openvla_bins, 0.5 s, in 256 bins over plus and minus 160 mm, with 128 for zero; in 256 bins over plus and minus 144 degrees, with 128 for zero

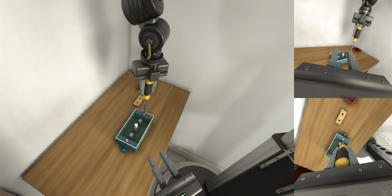R 0 -32 569, -10 67 73, 94 -19 30, 29. L 30 172 434, -48 -68 56, 87 -30 39, 28. Camera 1326, 10 -67 -73

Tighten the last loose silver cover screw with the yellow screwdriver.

131 129 128 122 167 169 0 128 128 128 128 128 128 64
